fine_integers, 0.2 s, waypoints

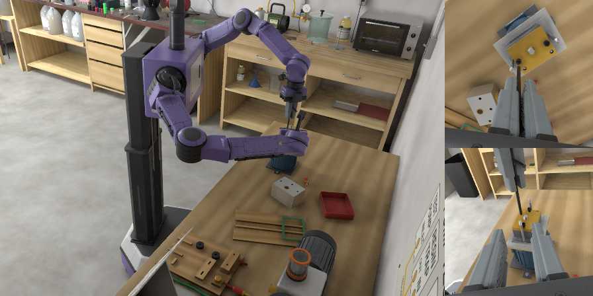R 541 -179 267, -4 95 -31, 100 4 0, 29. L 535 -39 268, 0 0 -100, 89 45 0, 8. Base. Camera 451 -1417 934, -11 84 -53, 98 17 6
54055,-17919,26717,-14023,-14652,-10206,2950,53541,-3917,26785,-16493,-26707,-1,810,0,0,0

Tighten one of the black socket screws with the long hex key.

53957,-17795,26688,-14022,-14654,-10207,2950,53558,-3892,26877,-16510,-26734,-4,18,62,-2,-6
